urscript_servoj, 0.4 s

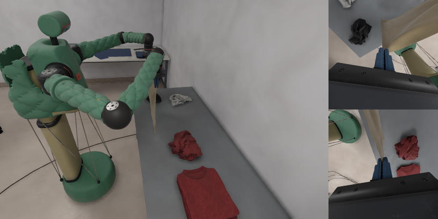R joints 95 53 -79 116 99 -101 155, 678 -221 1287, 0 1 -100, 100 0 0, 2. L joints 96 47 -81 116 -81 100 26, 677 168 1288, 0 0 -100, -69 -72 0, 2. Torso joints 808. Base. Camera 492 -1208 1814, 20 79 -58, 98 -21 5
servoj([1.6562, 0.9164, -1.3838, 2.0322, 1.7285, -1.7626, 2.7077]) # right
rq_move(251) # right
servoj([1.6815, 0.8278, -1.4136, 2.0254, -1.4070, 1.7461, 0.4492]) # left
rq_move(251) # left
set_torso([0.808])
set_base([0.000, 0.000, 0.0000])

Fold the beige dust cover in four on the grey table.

servoj([1.6511, 0.9408, -1.3850, 2.0838, 1.7317, -1.7527, 2.7330]) # right
rq_move(254) # right
servoj([1.6745, 0.8461, -1.4116, 2.0764, -1.4053, 1.7389, 0.4802]) # left
rq_move(255) # left
set_base([0.000, 0.000, -0.0003])
